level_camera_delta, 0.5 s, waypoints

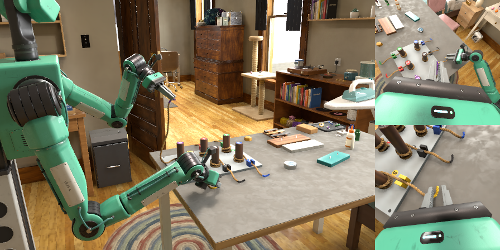R 87 593 1082, 44 67 60, 80 0 -60, 22. L -74 282 1258, 73 63 -27, -36 1 -93, 6. Base. Camera 1420, -1 31 95, 100 3 0

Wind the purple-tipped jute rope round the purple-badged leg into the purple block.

R472422466501497499548 L599540544500500499494 B500500500
